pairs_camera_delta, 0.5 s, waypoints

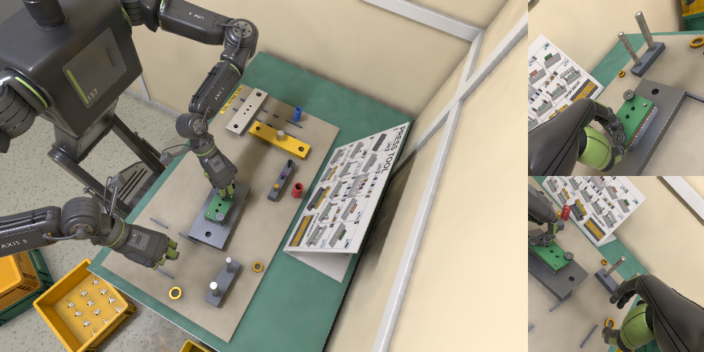R -257 181 798, -7 46 88, 97 22 -4, 37, tips 15 20 125, 24 73 126, 6 72 125, -10 40 66, -21 39 60. L -134 39 972, -6 46 89, -70 -65 29, 16, tips 15 -32 124, 24 -63 125, 5 -63 125, -10 -42 56, -22 -42 51. Base. Camera 972, 7 -46 -88

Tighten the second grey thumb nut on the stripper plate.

R: position x=+0 y=+0 z=+0 rotation rx=-0.1 ry=+0.0 rz=+0.0 thumb thumb_x=+0 thumb_y=-1 thumb_z=+0 index index_x=+0 index_y=+1 index_z=+0 middle middle_x=+0 middle_y=+0 middle_z=+0 ring ring_x=+0 ring_y=+0 ring_z=+0 little little_x=+0 little_y=+0 little_z=+0 | L: position x=+0 y=-1 z=+0 rotation rx=-0.8 ry=+3.3 rz=+7.1 grip=-15 thumb thumb_x=+2 thumb_y=-24 thumb_z=-9 index index_x=-2 index_y=+14 index_z=-5 middle middle_x=+0 middle_y=+11 middle_z=-5 ring ring_x=+0 ring_y=+0 ring_z=+0 little little_x=+1 little_y=+1 little_z=+1 | base forward=+0 left=+0 turn_left=+0.0
